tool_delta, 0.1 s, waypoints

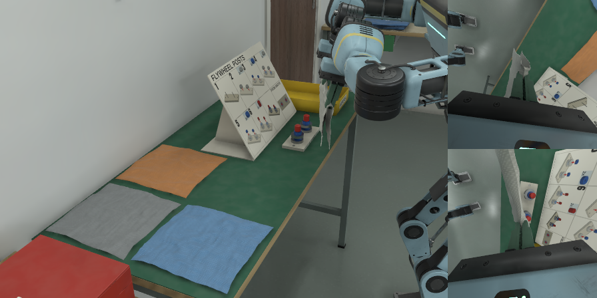R 304 508 1429, -25 97 5, -96 -26 9, 2. L 278 509 1242, -24 97 3, -96 -25 10, 2. Base. Camera 721, -2 46 89, 100 4 0

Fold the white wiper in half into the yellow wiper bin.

R500500501502500500501 L500500501501500500501 B474429536
